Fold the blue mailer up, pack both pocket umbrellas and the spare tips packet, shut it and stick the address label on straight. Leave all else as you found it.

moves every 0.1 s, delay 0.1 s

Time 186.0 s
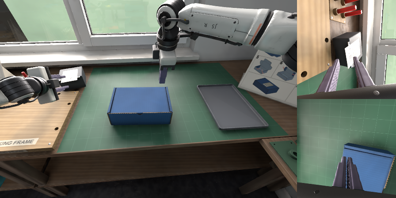C543 R514584368500597524502524403000e572522304 L399594382490552585483415550038e370547259 E495543

L498504513e506508508
L497509524500501500500e511512515
L498510525
R500501500 L498507519500500500496
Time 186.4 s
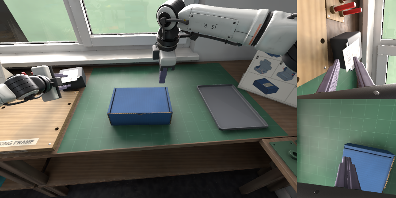C543 R514584368500597524502524403000e572522304 L398597389490552585483415550038e373550263 E495543

L499502510
hold
hold
hold
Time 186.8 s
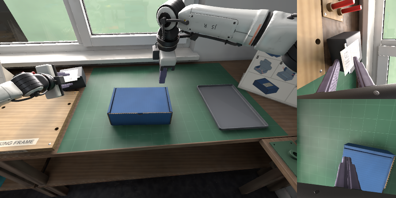C543 R514585368500597524502524403000e572522304 L397598393490552585483415550035e376551267 E495543

L499501500500500500496
hold
L500500500500500500496
hold
